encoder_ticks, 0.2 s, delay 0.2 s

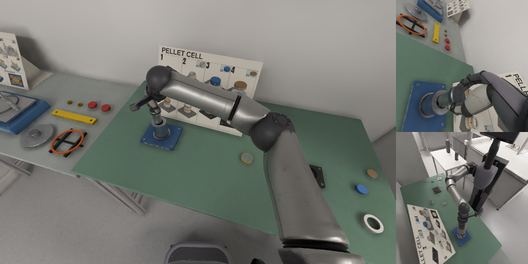R joints 91 5 97 73 -113 -67 38, 559 169 158, 0 0 -100, 83 56 0, 35, tips 13 15 105, 19 62 105, 5 63 105, -8 36 47. Torso joints 776. Base. Camera 127 1 582, 62 1 -79, 2 -100 0
3086,2104,3152,2883,766,1287,2477,35,13,15,105,19,62,105,5,63,105,-8,36,47,776,0,0,2048

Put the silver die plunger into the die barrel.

3087,2111,3152,2892,766,1285,2479,20,14,36,99,18,52,103,5,52,102,-8,36,47,777,0,0,2048
